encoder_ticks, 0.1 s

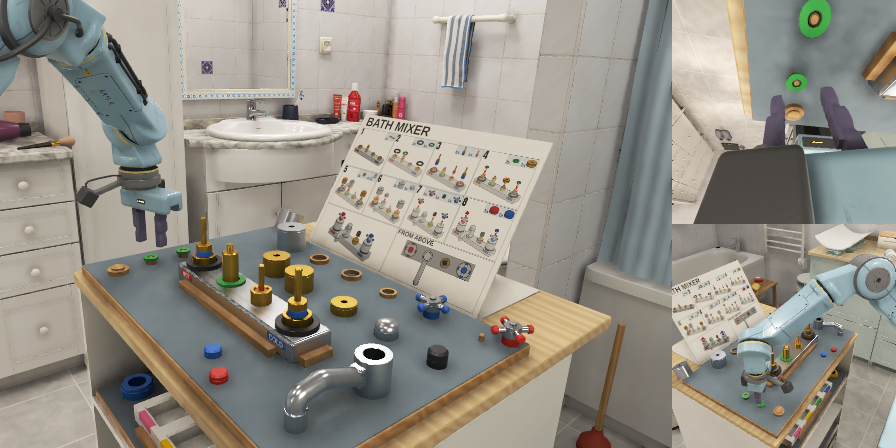R joints -22 40 20 88 -33 63 9, 524 324 868, 0 0 -100, 35 -94 0, 37. Torso joints 421. Base. Camera 188 -541 1179, 64 70 -30, 75 -66 4
1796,2505,2276,3054,1675,2769,2156,37,421,0,0,2048

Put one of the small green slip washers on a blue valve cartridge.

1795,2508,2275,3056,1676,2762,2159,37,421,0,0,2048
